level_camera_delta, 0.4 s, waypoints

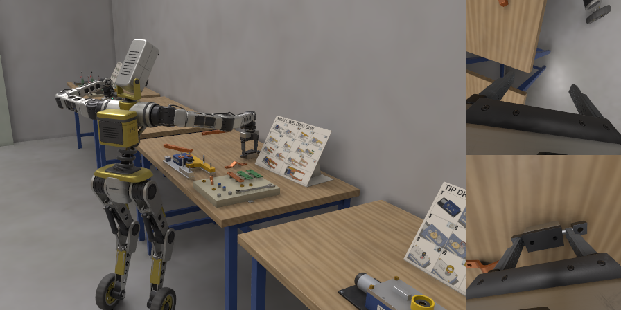R 100 773 2521, 0 100 0, 74 0 68, 86. L -728 604 2766, 23 97 11, -85 26 -47, 110. Base. Camera 1664, 0 30 95, 100 0 0

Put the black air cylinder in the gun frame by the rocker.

R500500500500501500460 L500500500 B500500500
